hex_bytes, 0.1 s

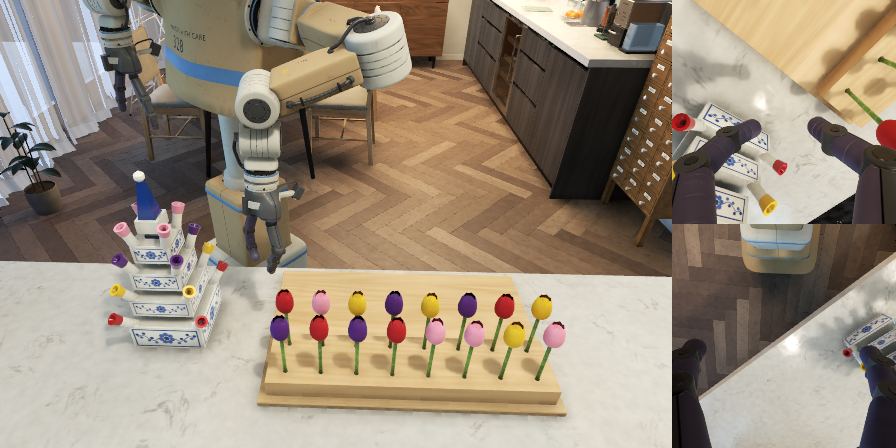R -440 374 962, 0 100 0, 73 0 -69, 126, tips 0 -74 146, 0 74 147. L -141 549 667, -5 98 -17, 64 -10 -76, 39, tips 0 28 146, 0 -27 147. Base. Camera 714, 0 57 82, 100 0 0

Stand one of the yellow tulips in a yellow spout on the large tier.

8008008008008008000008008008008008008008A689B8807CF78473CB14800800800800800800800800800
